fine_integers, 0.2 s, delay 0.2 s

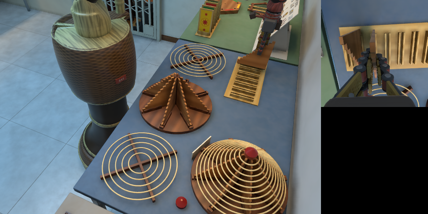R 567 589 138, 0 1 -100, 40 -92 -1, 5. Base. Camera 987 -455 825, -50 46 -73, 67 74 0
56749,58926,13813,-30696,-6329,-94,513,0,0,0

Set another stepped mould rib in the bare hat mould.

54465,54613,19787,-31250,-3240,30,1,-1,-1,1
